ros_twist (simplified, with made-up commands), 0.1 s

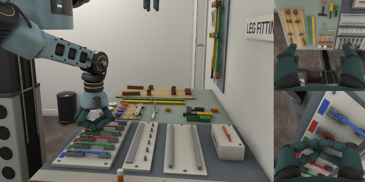R 277 -199 9, -5 7 -100, 86 52 -1, 0, tips 19 -8 108, 19 7 108, -19 8 109, -19 -8 109. L 434 125 409, 0 0 -100, 0 -100 0, 112, tips 19 66 131, 19 -66 131, -19 -66 131, -19 66 131. Base. Camera 515 -957 316, -13 97 -23, 99 13 -1

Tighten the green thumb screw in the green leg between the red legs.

right_twist: {linear: {x: 0.000, y: 0.000, z: 0.000}, angular: {x: 0.00, y: 0.00, z: 0.00}}
right_gripper: {position: 0.006}
right_thumb: {thumb_x: 0.000, thumb_y: -0.011, thumb_z: 0.000}
right_index: {index_x: 0.000, index_y: 0.012, index_z: 0.001}
right_middle: {middle_x: 0.000, middle_y: 0.020, middle_z: 0.000}
right_ring: {ring_x: 0.000, ring_y: -0.020, ring_z: 0.000}
left_twist: {linear: {x: 0.000, y: 0.000, z: 0.000}, angular: {x: 0.00, y: 0.00, z: 0.00}}
left_gripper: {position: 0.112}
left_thumb: {thumb_x: 0.000, thumb_y: 0.000, thumb_z: 0.000}
left_index: {index_x: 0.000, index_y: 0.000, index_z: 0.000}
left_middle: {middle_x: 0.000, middle_y: 0.000, middle_z: 0.000}
left_ring: {ring_x: 0.000, ring_y: 0.000, ring_z: 0.000}
cmd_vel: {linear: {x: 0.000, y: 0.000}, angular: {z: 0.00}}
